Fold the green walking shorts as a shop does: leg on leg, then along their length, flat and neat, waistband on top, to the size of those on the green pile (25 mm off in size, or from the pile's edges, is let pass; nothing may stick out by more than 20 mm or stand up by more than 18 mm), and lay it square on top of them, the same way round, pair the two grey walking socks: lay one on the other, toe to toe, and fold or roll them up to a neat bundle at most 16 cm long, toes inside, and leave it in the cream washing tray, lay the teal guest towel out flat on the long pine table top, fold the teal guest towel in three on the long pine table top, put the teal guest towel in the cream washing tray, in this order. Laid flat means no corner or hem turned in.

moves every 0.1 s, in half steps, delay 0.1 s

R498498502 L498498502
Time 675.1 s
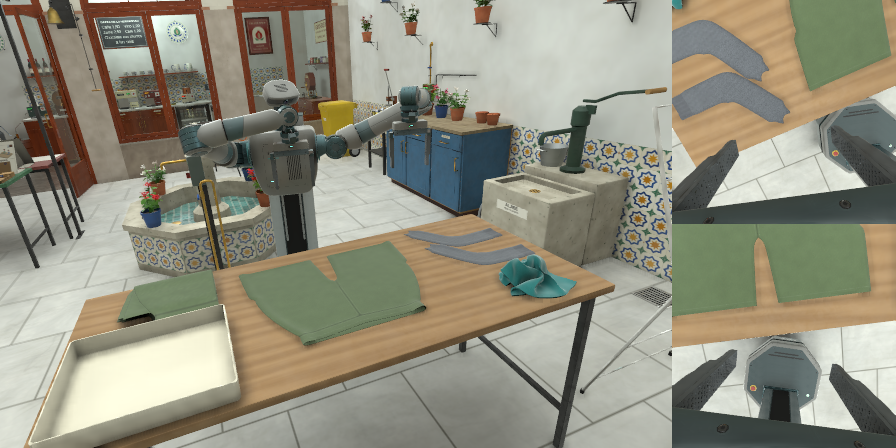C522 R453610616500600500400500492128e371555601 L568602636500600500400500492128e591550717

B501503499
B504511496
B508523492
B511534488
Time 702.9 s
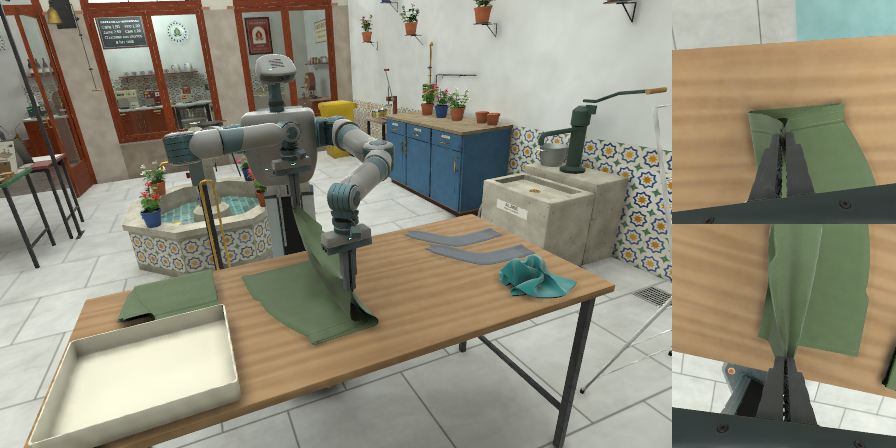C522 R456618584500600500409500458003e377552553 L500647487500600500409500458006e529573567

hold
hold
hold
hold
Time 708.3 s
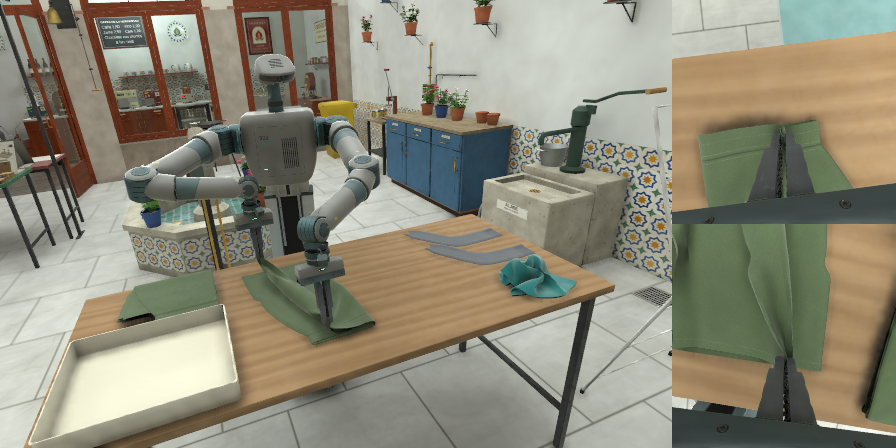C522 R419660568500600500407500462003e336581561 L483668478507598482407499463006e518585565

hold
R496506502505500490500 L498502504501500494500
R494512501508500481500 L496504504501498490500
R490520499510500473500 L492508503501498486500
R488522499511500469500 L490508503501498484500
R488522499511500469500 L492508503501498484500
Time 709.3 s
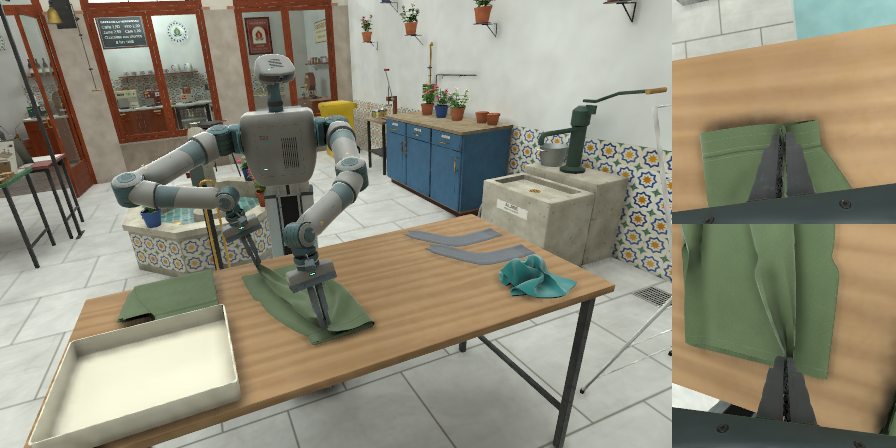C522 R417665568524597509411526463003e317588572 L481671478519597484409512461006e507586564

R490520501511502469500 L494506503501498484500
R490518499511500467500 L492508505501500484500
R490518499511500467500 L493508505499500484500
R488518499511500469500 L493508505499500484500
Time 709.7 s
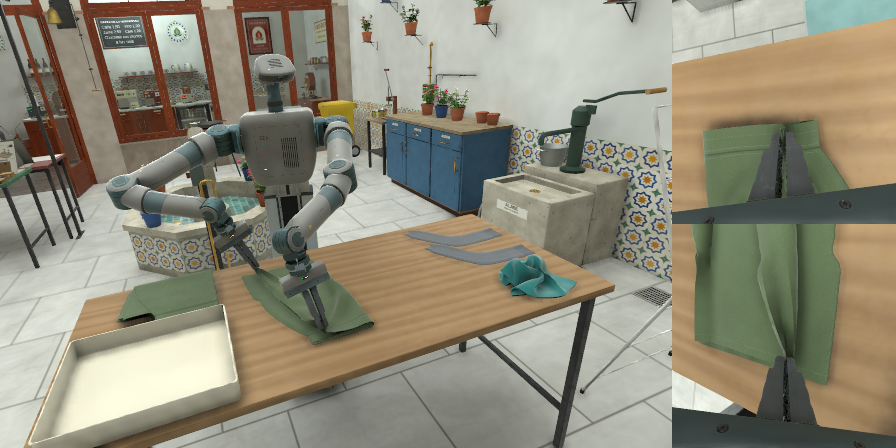C522 R415669567540590515417543466003e308592581 L479672478528595485410520461006e497587563

R488518499511500469500 L494506503499498484500
R488518499511500469500 L494506503501498484500
R488516497511500469500e475522536 L493506505501498484500
R490510497e484518525
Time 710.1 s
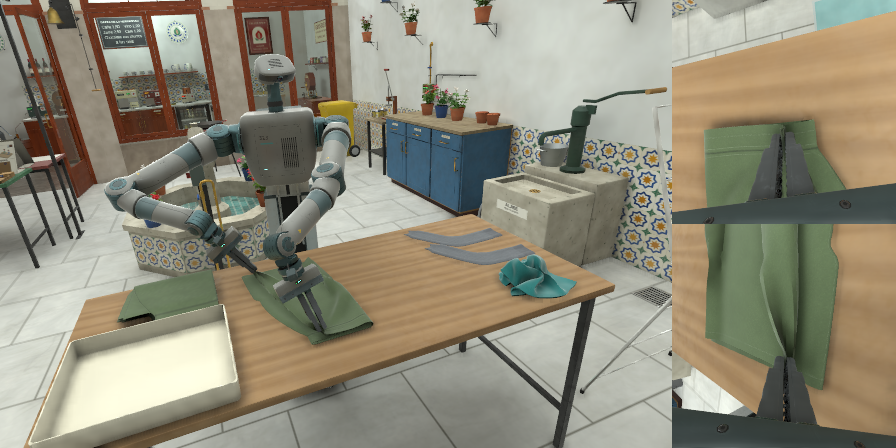C522 R413672567555581521425559469003e301596589 L478674478536592485413528460006e486590564

Re493510511 L499500510
R500502502502500496500 L503496508498500496500
L505496508
hold
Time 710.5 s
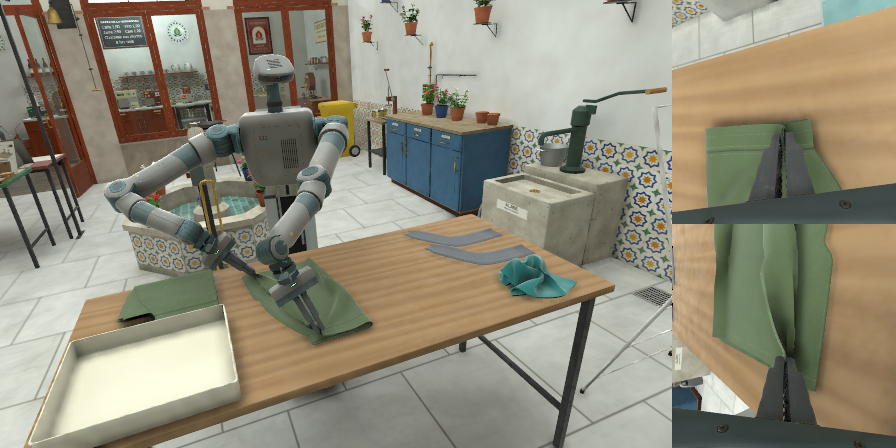C522 R411674566563574523431567471003e299598592 L477675478541590486414533460006e477592566

L501496508500500500500
hold
hold
hold
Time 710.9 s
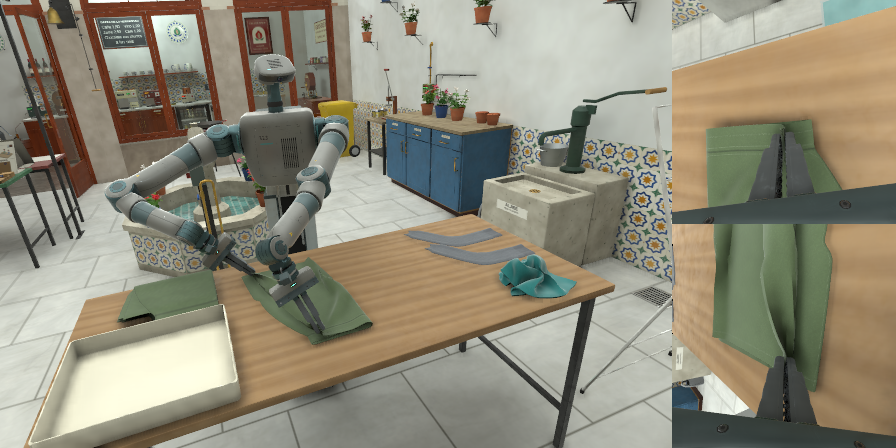C522 R411674566563574523432567471003e299599592 L477675478541590486415533460006e475592566

hold
hold
hold
R504498504
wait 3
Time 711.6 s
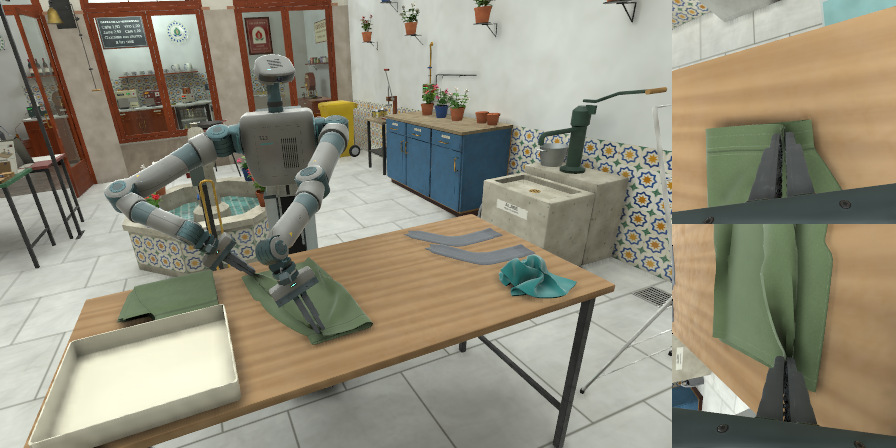C522 R411674566563574523432567471003e299599592 L477675478541590486415533460006e475592567

hold
R502498502500500500537 L503496508500500500534
hold
hold
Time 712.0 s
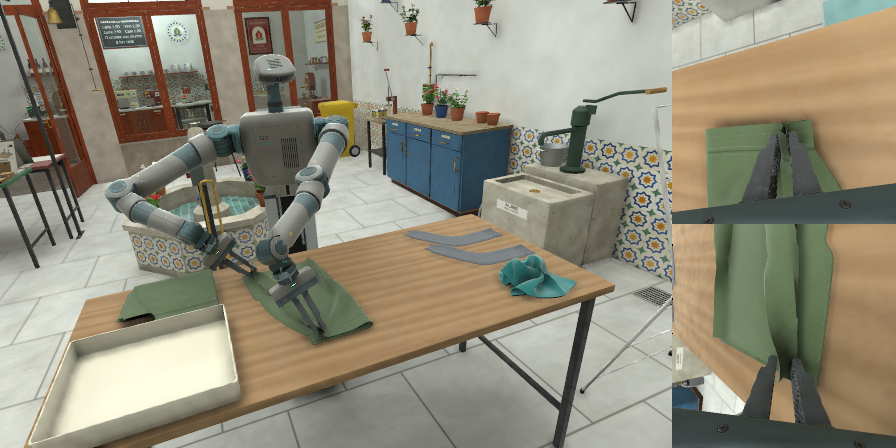C522 R412674567563574523432567471036e299599592 L477675478541590486415533460030e475592567

hold
R498492500 L499492508
R488482497 L493480505e473492506
R478470494 L488470505e482486504
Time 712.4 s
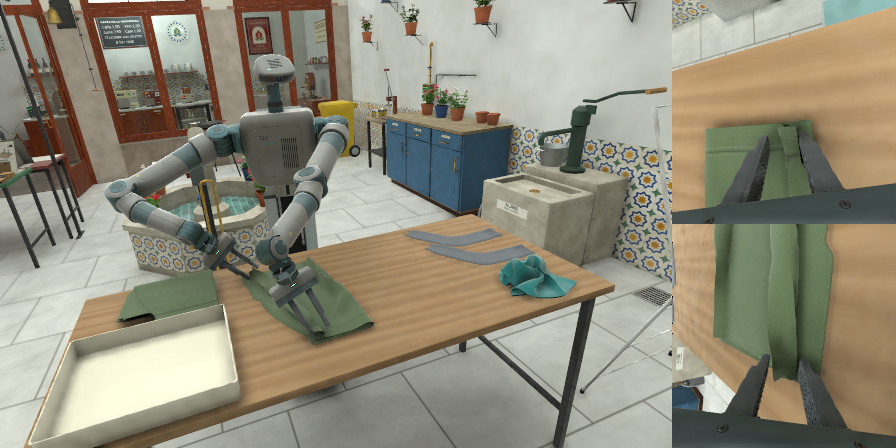C522 R411673566563574523432567471040e299599592 L477674478541590486415533460040e473592567

R471464491 L490470505e488486503
R473466492 Le498494502
R484476495
R492486499500500500500 L503496508
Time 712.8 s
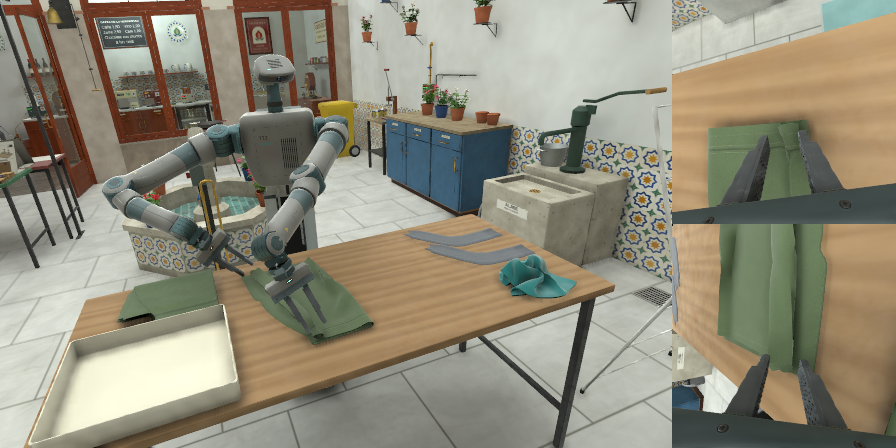C522 R407669565563574523432567471040e296596594 L475671477541590486415533460040e471590567

hold
hold
R502498502
hold
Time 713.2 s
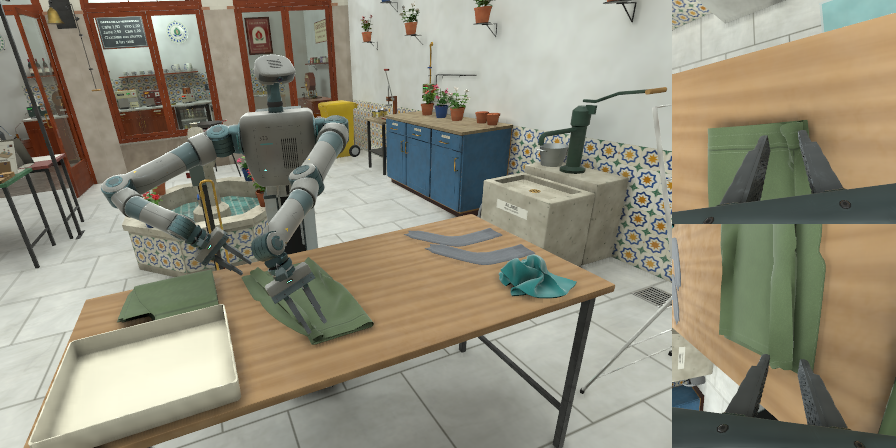C522 R406668565563574523432567471040e296595594 L475671477541590486415533460040e470590567

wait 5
R506490499499506506537 L503488510502504504537
R508482497501510512500 L505480516503508508500
R510476495502514518500 L508470521505512512500
R512472495504516522500 L510466527505514516500
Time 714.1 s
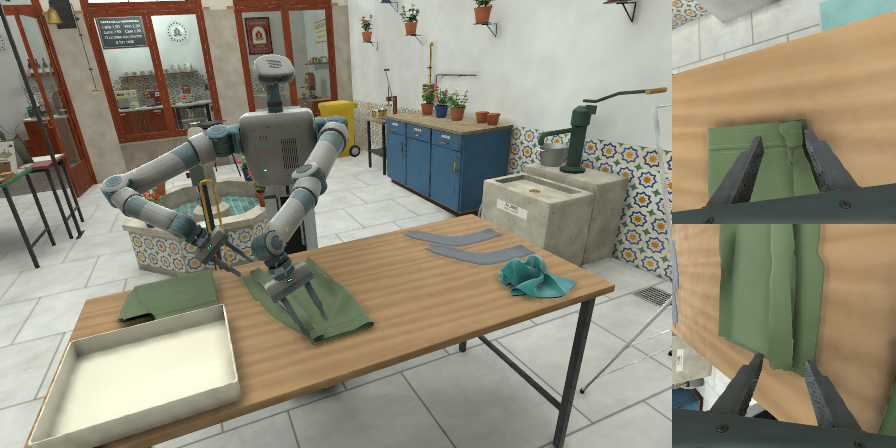C522 R407667564562575522430566473073e296594594 L474670478540590486414533462073e476589566

R515462493504520528500 L507458531506516519500
R515454493505524535500 L503448532510520523500e611468498
R515448491505528539500 L505442535512524525500e606470501
R521450492505530539540 L507444537512526525540
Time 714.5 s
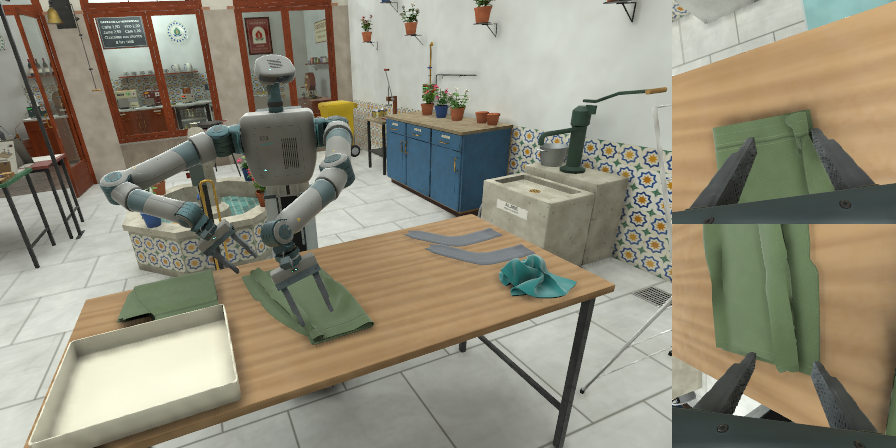C522 R409662563553583518419555482077e299589589 L476665481531594486408526470077e498581562

R536462499505536533540 L516456544512534519540
R554476507506540527534 L523470552511540513540
R565488514504544520500e568486440 L529480559509546507512
R571492514504544518500 L531486563510548505500
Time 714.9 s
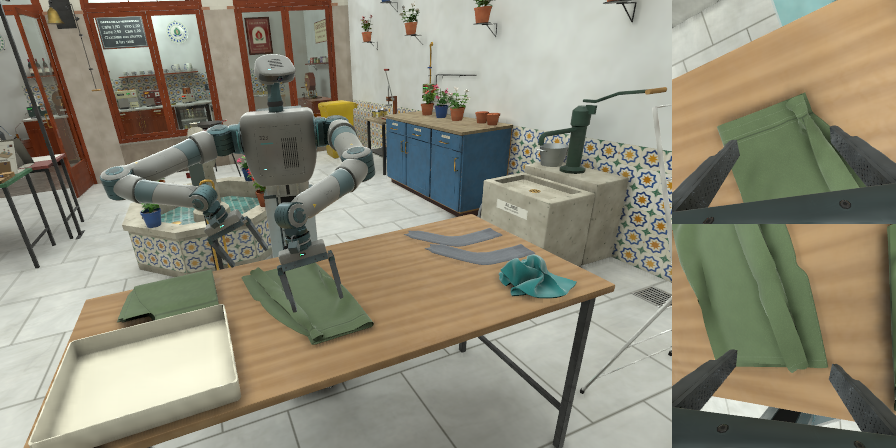C522 R413655562539591512408539500128e307583579 L477657487518598488402517488126e515577564

R571492514504546518500 L531488563510548505500
R571492516504546518500 L531490563510548505500
R571492516502546518500 L533490563510548505500e576490527
R571492516503544516500 L533490563510550505500
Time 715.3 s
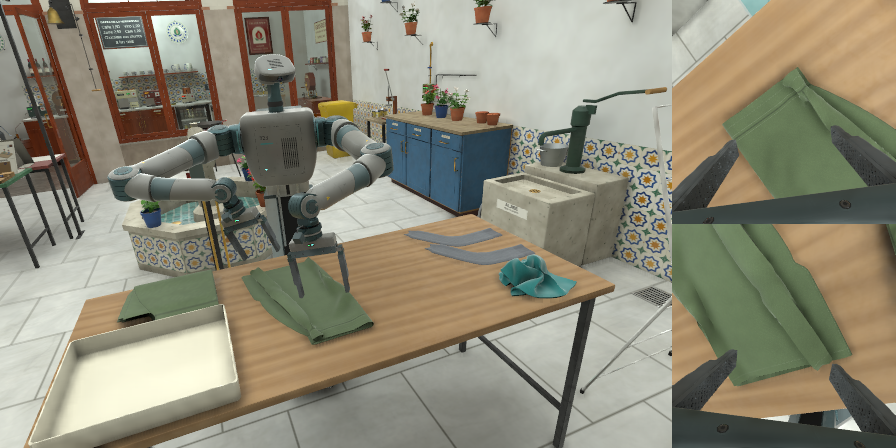C522 R423654564532594507407530521128e320582569 L481656496513598488402515512128e530575567

R571492518503544516500 L532488565510550503500
R571492518505546516500 L530488565510550503500
R571492518504546518500 L530490565510548503500
R571494518504546518500 L531490563510548505500
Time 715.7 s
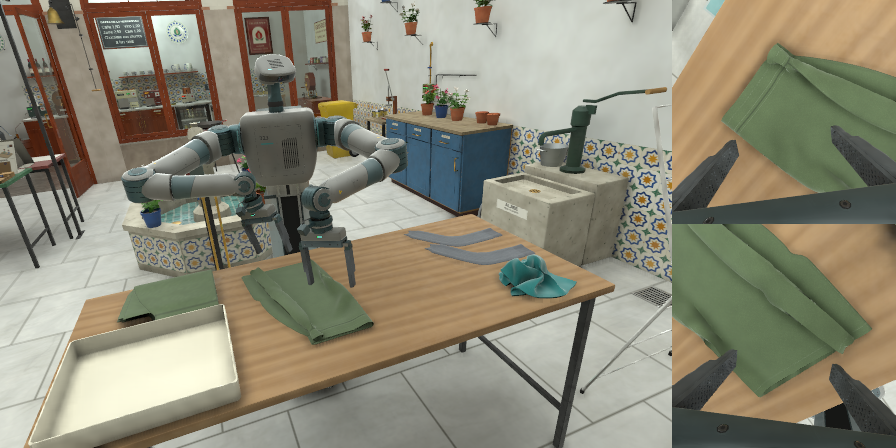C522 R434654566524597502412521543128e336581561 L486655505508599490408512538128e542573572

R569494518502544518500 L531490563512548505500
R569492518502544518500e621488471 L530490565510548505500
R569492518502544518500 L530488565510548503500
R569492518503546516500 L528488565510550503500
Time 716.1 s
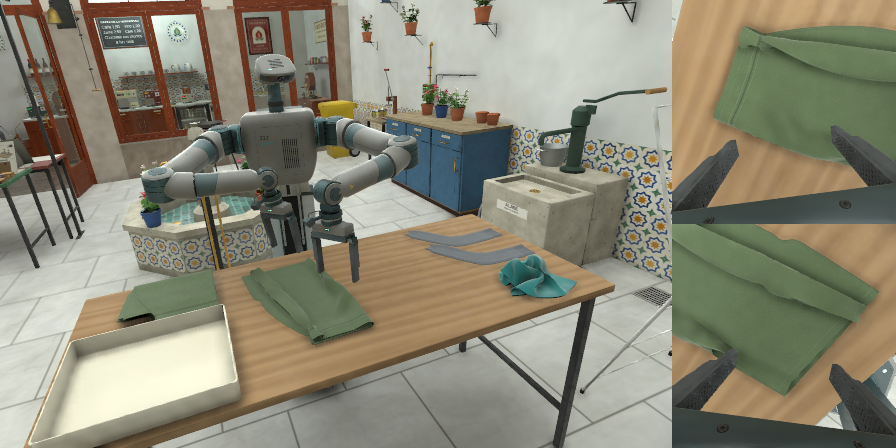C522 R445653569514599499424511565128e355581555 L491653515504600493422507562128e552573578

R568492520503546516500 L531488563510550503500e544490530
R563492520503542516500 L529490559510546503500
R545492514503530512500 L520492544506532503500
R523496508501516506500
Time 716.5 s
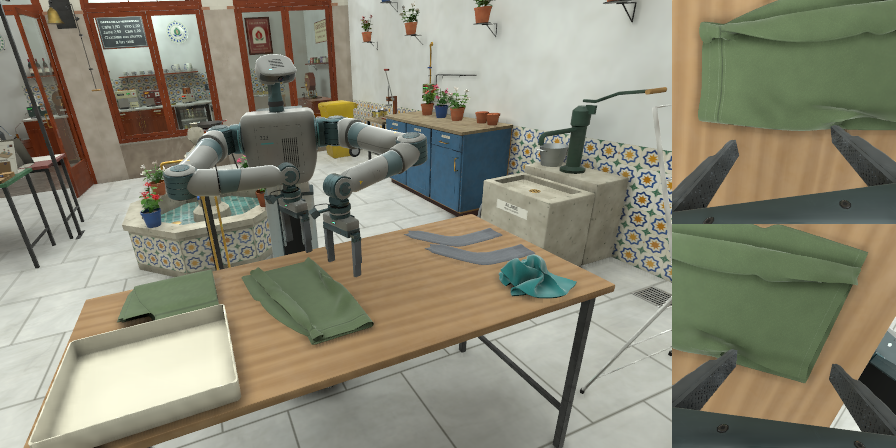C522 R458652572503600499445502583128e374579552 L497652526500600498444502583128e560572583

L501496510502506500500
hold
hold
hold
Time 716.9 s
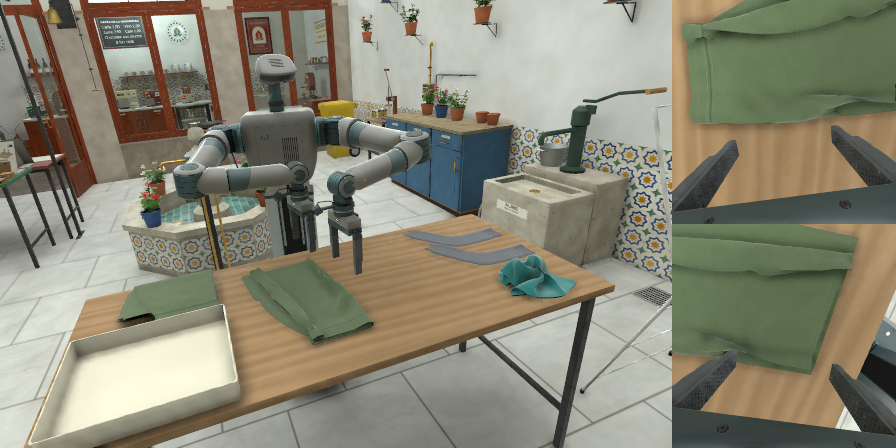C522 R461651572500600500451500587128e379579552 L498651529499600500451500587128e562571584

hold
hold
R496498502
R494498501
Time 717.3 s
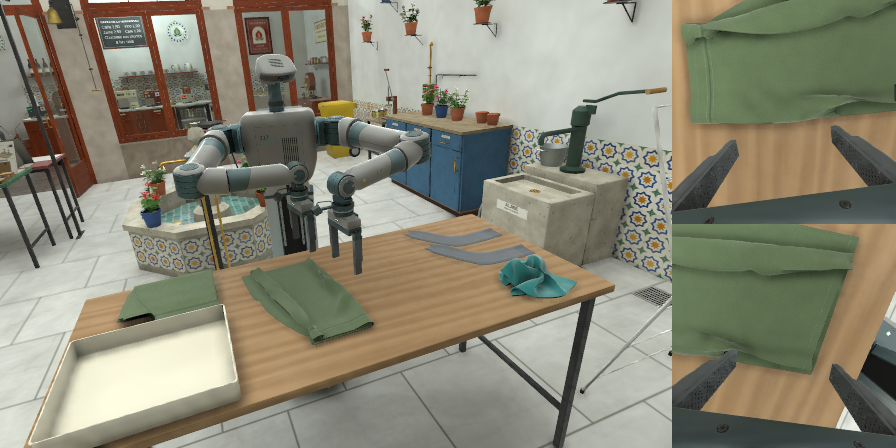C522 R461651572500600500451500587128e379579552 L498651529499600500450500587128e562571584

hold
hold
hold
hold
B502496502
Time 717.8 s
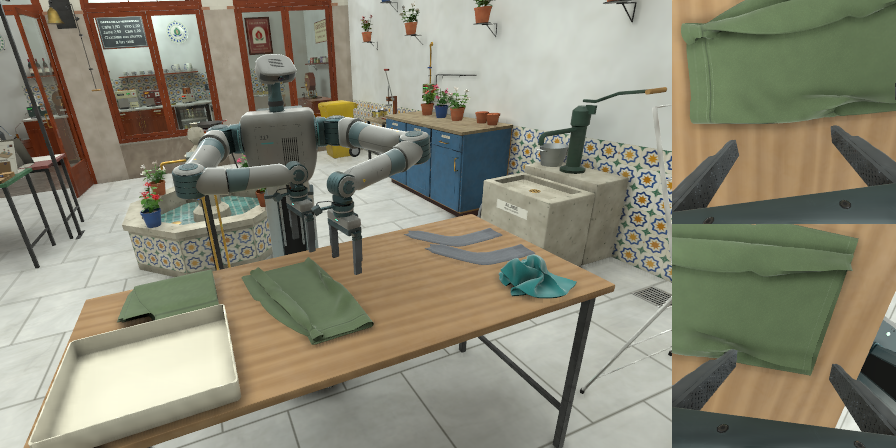C522 R460651572500600500451500587128e378579552 L498651529499600500450500587128e562571584

B507485506
B514470512
B519457518
B523450521
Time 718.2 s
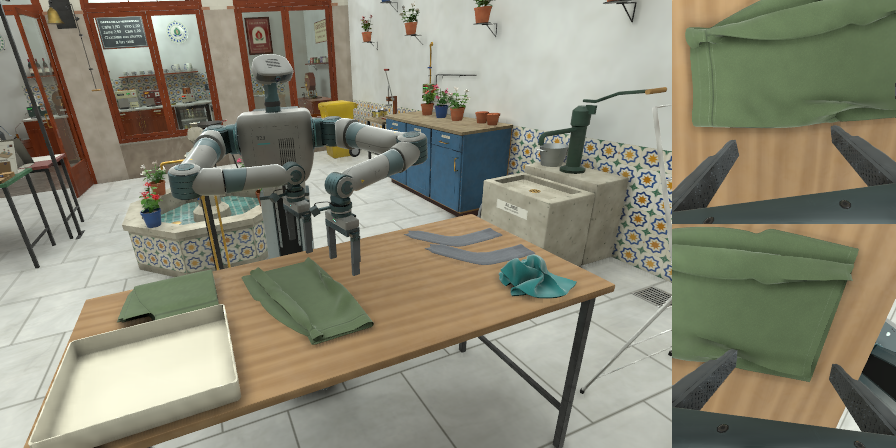C522 R456651569499600499449500586128e375579548 L495651527499600500448500586128e558571583

B524448521
B522452520
B518462517
B512475511
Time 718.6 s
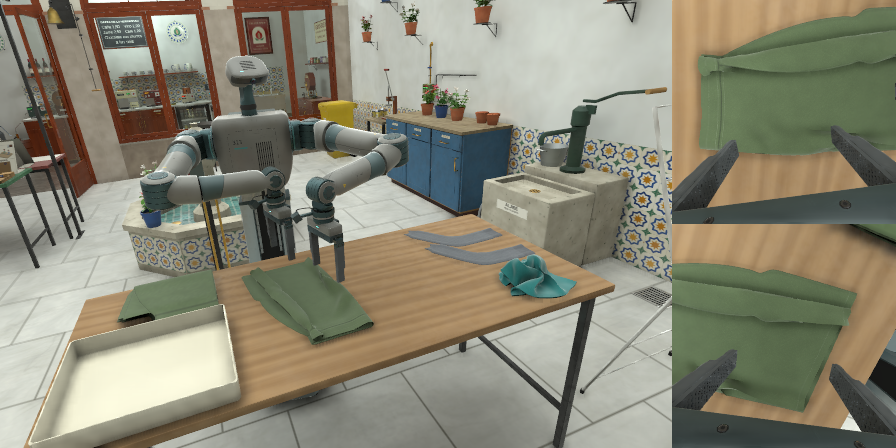C522 R441651558500600500444500583128e363579534 L483651518500600500443500582128e544571579

hold
hold
hold
hold
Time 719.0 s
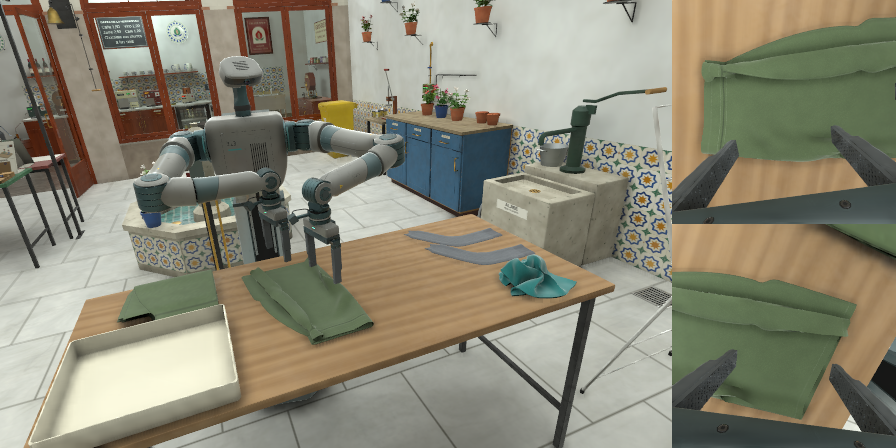C522 R439651556500600500443500582128e360579529 L481651517500600500442500582128e540571578

hold
hold
L496498502
hold
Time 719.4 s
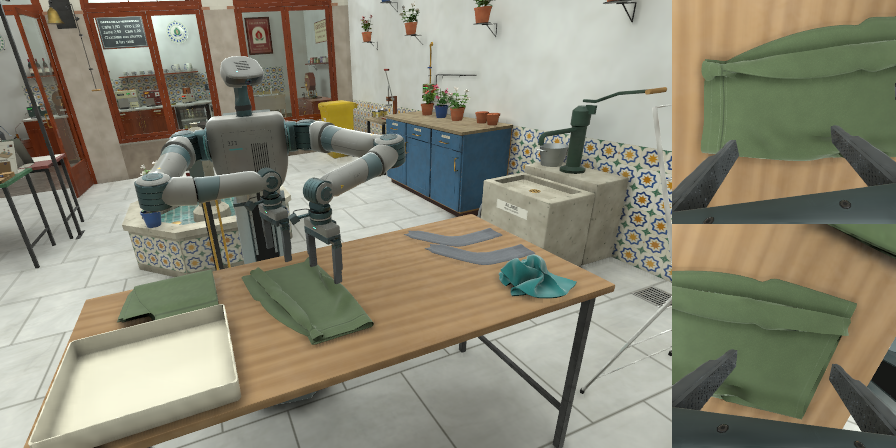C522 R439651556500600500443500582128e360579529 L481651517499600500442500582128e540571578

hold
hold
hold
hold
R510532505 L491532493500500500482
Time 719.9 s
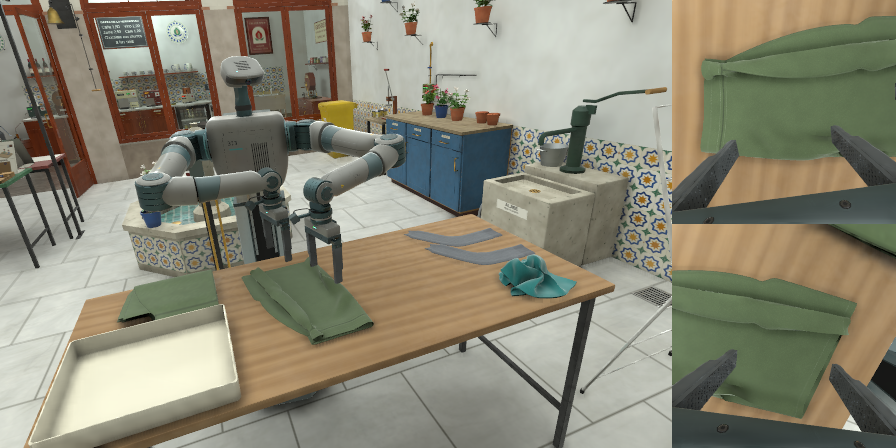C522 R440651557500600500443500582128e360579529 L482651517499600500442500582128e540571578

R522566506 L485566487
R531596509 L480596480500500498500
R533602509 L480602478
R522584506 L481586482
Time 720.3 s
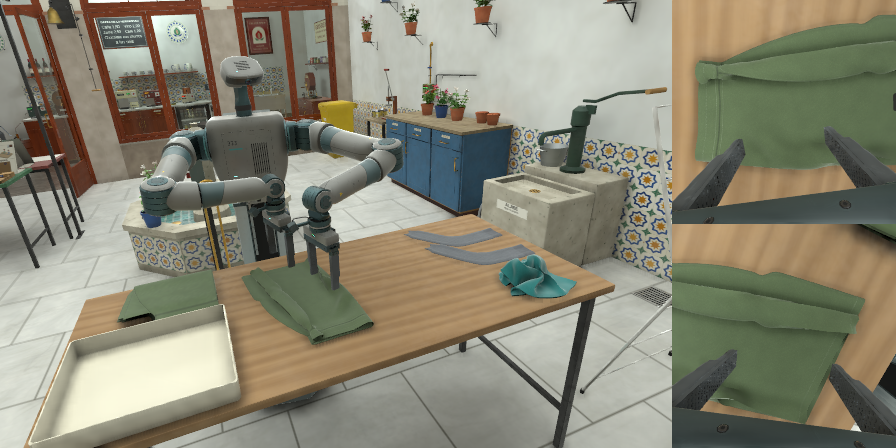C522 R442659557500600500443500582128e363584530 L480659515499600500442500582110e538576576

R508562503500498498500 L485562489
R498544500 L488544495
R492538497 L490536497e485516491
R492536497 L490536497e483520490
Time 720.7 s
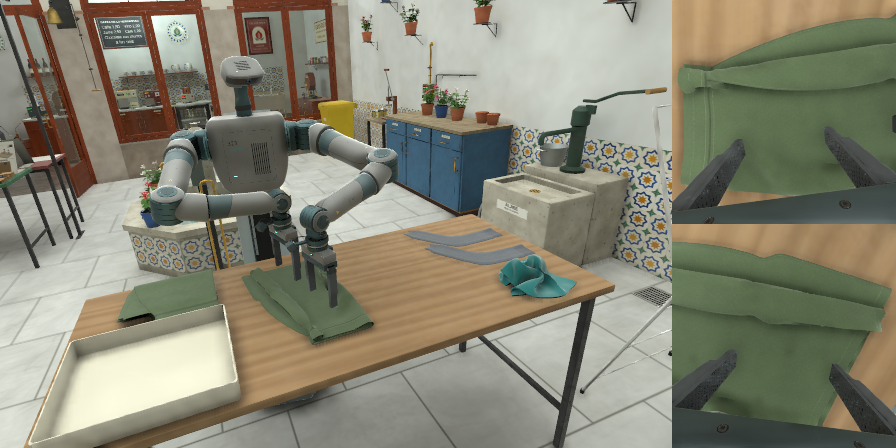C522 R445671557500600500442500582128e366592532 L478671513500600500442500582110e533583574

R492534497 L492532497e485514491
R494524497 L494524497e487516493
hold
hold
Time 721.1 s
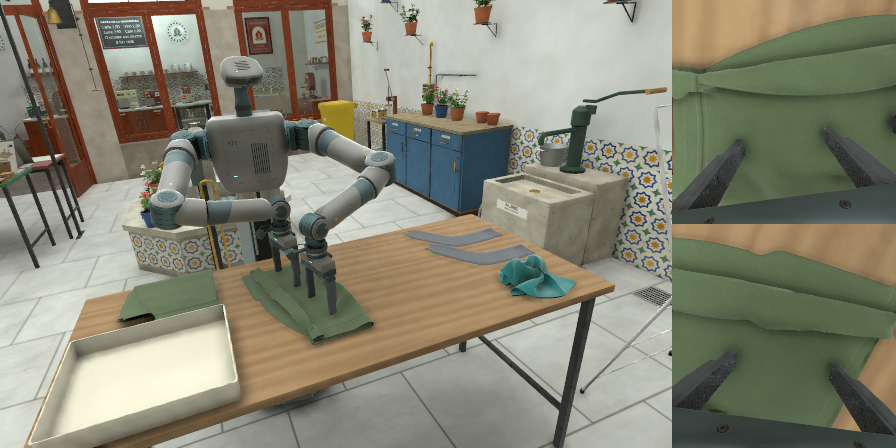C522 R444677557500600500442500581128e364595533 L477677512500600500442500582110e531585573

hold
L498498502
R498498502
R492498499 L492498497
R483498492 L483498492
R475498486 L475496486
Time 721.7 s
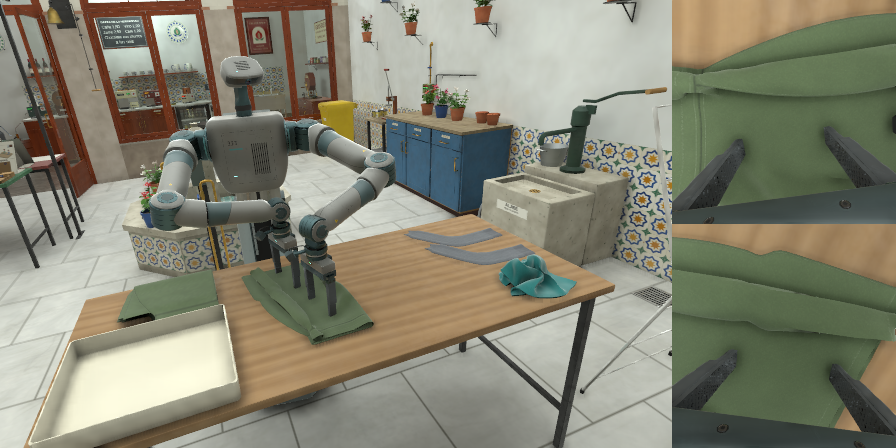C522 R444678557500600500442500581128e364595533 L477678512500600500442500582110e531586573

R470498481 L470496481
R468498479 L468498479
R468498481 L466498481
R466498479 L468498481
